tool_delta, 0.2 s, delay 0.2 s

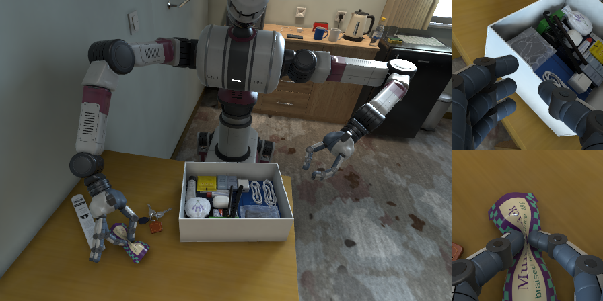R -238 684 437, 49 68 -54, -71 -5 -71, 2, tips 0 -12 144, 23 87 141, 0 8 146, -23 90 139. L 296 542 605, -70 56 -44, -65 -26 71, 19, tips 0 19 145, 23 -17 146, 0 -18 147, -23 -17 147. Camera 726, 4 62 78, 100 -6 0

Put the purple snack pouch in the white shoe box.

R518501483500500500498t500504499i500508495m500497499r500505496 L500500500500500500501t500501500i500500500m500499500r500500500
